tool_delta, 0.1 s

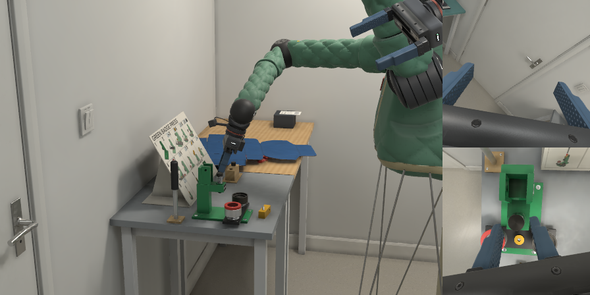R -4 659 2027, -35 94 -1, -2 0 100, 37. L 274 138 1142, -91 40 -4, -22 -41 89, 110. Base. Camera 842, 0 28 96, 100 1 0

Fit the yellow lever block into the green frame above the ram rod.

R488498489497498508495 L500500500500500500500
